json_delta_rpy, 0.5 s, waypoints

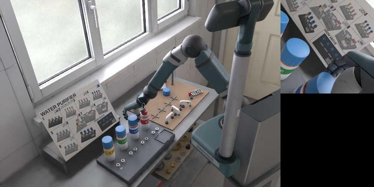R 498 316 172, 2 -1 -100, 81 58 1, 54, tips 15 12 125, 21 81 125, 4 81 126. Base. Camera -571 822 1166, 72 -39 -57, -51 -86 -6

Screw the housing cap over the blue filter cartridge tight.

{"arm": {"position": {"x": 3.3, "y": 1.5, "z": 2.5}, "rotation": {"roll": 1.2, "pitch": -1.3, "yaw": -0.5}, "grip": 0.72, "thumb": {"thumb_x": 0.0, "thumb_y": -8.1, "thumb_z": 0.0}, "index": {"index_x": 0.0, "index_y": 7.7, "index_z": 0.0}, "middle": {"middle_x": -0.1, "middle_y": 8.4, "middle_z": 0.0}}}
